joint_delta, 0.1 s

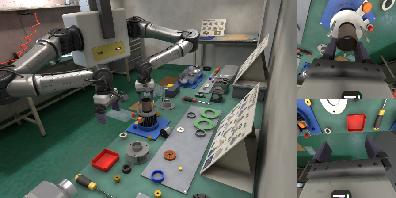R joints 69 59 -83 126 75 -88 45, 401 -250 233, 0 0 -100, 38 -92 0, 94. L joints 79 20 -108 123 69 -77 62, 331 22 172, 0 0 -100, -70 -71 0, 51. Torso joints 452. Base. Camera 1029 -589 637, -66 60 -45, 70 71 -8

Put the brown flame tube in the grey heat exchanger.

L494499496496493503499490 B500500500
